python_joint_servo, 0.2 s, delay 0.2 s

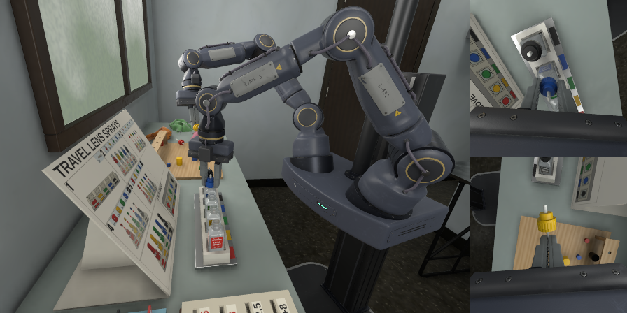R joints 44 29 47 84 -23 76 -86, 482 -294 193, 0 32 -95, 100 0 0, 2. L joints -41 55 -17 76 -4 61 -98, 499 -48 99, 0 0 -100, -76 65 1, 26. Torso joints 528. Base. Camera 678 508 410, -38 -85 -37, -92 39 6
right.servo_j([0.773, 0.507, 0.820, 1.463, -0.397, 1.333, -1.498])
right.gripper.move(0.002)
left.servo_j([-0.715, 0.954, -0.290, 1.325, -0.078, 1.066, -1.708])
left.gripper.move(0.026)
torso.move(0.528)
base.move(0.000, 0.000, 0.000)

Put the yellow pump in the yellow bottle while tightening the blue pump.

right.gripper.move(0.000)
left.servo_j([-0.625, 0.943, -0.143, 1.323, -0.207, 1.072, -2.267])
left.gripper.move(0.041)
